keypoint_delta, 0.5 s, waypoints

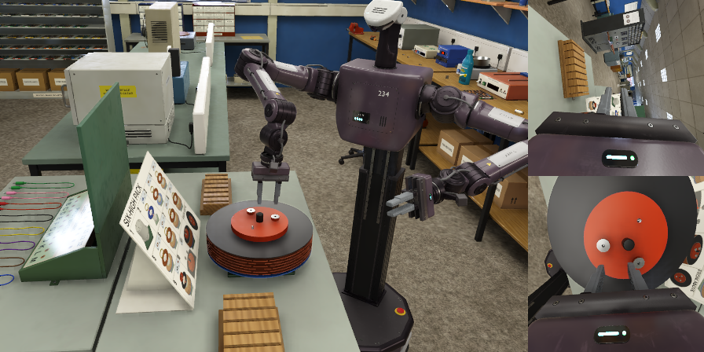R 24 672 1216, -6 100 -6, -99 -7 -13, 42. L 328 538 942, -85 7 -52, -19 -96 19, 16. Base. Camera 1680, 1 44 90, 100 -2 0

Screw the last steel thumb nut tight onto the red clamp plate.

R393533650450503526472485476 L499500501 B500500500
